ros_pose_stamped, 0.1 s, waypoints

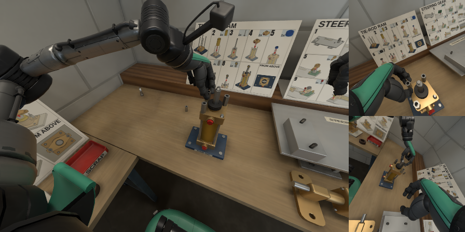R 441 -183 1121, 1 0 -100, 34 94 0, 26, tips 14 26 124, 24 67 125, 6 67 125, -10 40 66, -21 39 59. L 464 78 1047, -2 -35 -94, -100 6 0, 15, tips 15 -32 124, 24 -62 125, 6 -62 126, -10 -40 65, -21 -39 59. Base. Head 24 36. Camera 153 36 1255, 63 33 -71, 40 -91 -7
right_pose: {position: {x: 0.4410, y: -0.1826, z: 1.1213}, orientation: {x: 0.170, y: 0.985, z: 0.001, w: 0.007}}
right_gripper: {position: 0.0258}
right_thumb: {thumb_x: 0.0145, thumb_y: 0.0265, thumb_z: 0.1240}
right_index: {index_x: 0.0237, index_y: 0.0671, index_z: 0.1252}
right_middle: {middle_x: 0.0062, middle_y: 0.0675, middle_z: 0.1249}
right_ring: {ring_x: -0.0099, ring_y: 0.0402, ring_z: 0.0659}
right_little: {little_x: -0.0211, little_y: 0.0387, little_z: 0.0593}
left_pose: {position: {x: 0.4645, y: 0.0778, z: 1.0469}, orientation: {x: 0.672, y: -0.718, z: 0.124, w: 0.130}}
left_gripper: {position: 0.0151}
left_thumb: {thumb_x: 0.0153, thumb_y: -0.0320, thumb_z: 0.1242}
left_index: {index_x: 0.0241, index_y: -0.0617, index_z: 0.1255}
left_middle: {middle_x: 0.0060, middle_y: -0.0624, middle_z: 0.1257}
left_ring: {ring_x: -0.0095, ring_y: -0.0398, ring_z: 0.0649}
left_little: {little_x: -0.0215, little_y: -0.0392, little_z: 0.0586}
base: {forward: 0.0000, left: 0.0000, turn_left: 0.000}
head: {pan: 0.420, tilt: 0.630}

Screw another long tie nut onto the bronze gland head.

right_pose: {position: {x: 0.4411, y: -0.1826, z: 1.1209}, orientation: {x: 0.177, y: 0.984, z: -0.001, w: 0.004}}
right_thumb: {thumb_x: 0.0146, thumb_y: 0.0264, thumb_z: 0.1240}
right_ring: {ring_x: -0.0103, ring_y: 0.0395, ring_z: 0.0654}
right_little: {little_x: -0.0207, little_y: 0.0386, little_z: 0.0592}
left_pose: {position: {x: 0.4645, y: 0.0778, z: 1.0469}, orientation: {x: 0.821, y: -0.541, z: 0.152, w: 0.100}}
left_gripper: {position: 0.0097}
left_thumb: {thumb_x: 0.0154, thumb_y: -0.0379, thumb_z: 0.1242}
left_index: {index_x: 0.0232, index_y: -0.0617, index_z: 0.1255}
left_middle: {middle_x: 0.0060, middle_y: -0.0615, middle_z: 0.1257}
left_ring: {ring_x: -0.0096, ring_y: -0.0399, ring_z: 0.0663}
left_little: {little_x: -0.0206, little_y: -0.0386, little_z: 0.0595}
base: {forward: -0.0005, left: -0.0002, turn_left: 0.000}
head: {pan: 0.420, tilt: 0.615}
